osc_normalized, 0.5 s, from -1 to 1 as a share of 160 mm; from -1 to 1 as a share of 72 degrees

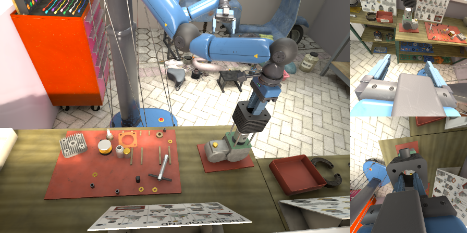R 677 -326 305, 0 1 -100, 58 -81 -1, 27. L 410 188 316, 33 -77 -55, -92 -39 0, 94. Base. Camera 612 -946 803, -24 65 -72, 90 43 8

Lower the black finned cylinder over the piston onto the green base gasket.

[-0.002, 0.000, -0.028, 0.000, 0.000, 0.000, 0.21, 0.000, 0.000, 0.000, 0.000, 0.000, 0.000, -1.00, 0.000, 0.000, 0.000]
